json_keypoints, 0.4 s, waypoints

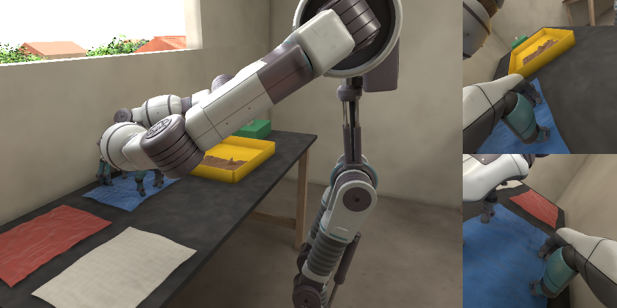R 849 17 21, -1 0 -100, 24 97 0, 60, tips 22 18 154, 30 98 154, 6 98 154. L 664 64 21, 0 -1 -100, 24 97 -1, 60, tips 21 -18 153, 30 -98 154, 6 -98 155. Base. Camera 22 1040 565, 28 -90 -35, -96 -29 -3
{"right": {"points": [850.1, 17.6, 140.6, 839.7, -21.2, 20.7, 858.8, 56.2, 20.5], "thumb": [21.6, 18.1, 153.6], "index": [29.8, 98.0, 154.4], "middle": [6.3, 98.3, 154.3]}, "left": {"points": [664.0, 64.6, 140.8, 673.2, 102.5, 20.5, 654.4, 24.9, 21.1], "thumb": [21.3, -18.0, 153.1], "index": [30.0, -98.4, 154.5], "middle": [5.9, -98.0, 154.5]}, "base": [0.0, 0.0, 0.000]}

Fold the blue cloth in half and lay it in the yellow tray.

{"right": {"points": [848.7, 16.9, 138.6, 840.9, -10.3, 18.6, 853.8, 44.1, 18.5], "thumb": [21.6, 24.9, 153.0], "index": [29.7, 90.9, 154.5], "middle": [5.4, 89.8, 154.3]}, "left": {"points": [663.6, 64.7, 138.7, 669.9, 91.3, 18.3, 656.4, 35.3, 19.0], "thumb": [21.4, -23.9, 153.2], "index": [30.0, -90.1, 154.5], "middle": [5.9, -89.3, 154.5]}, "base": [0.1, 0.2, 0.000]}
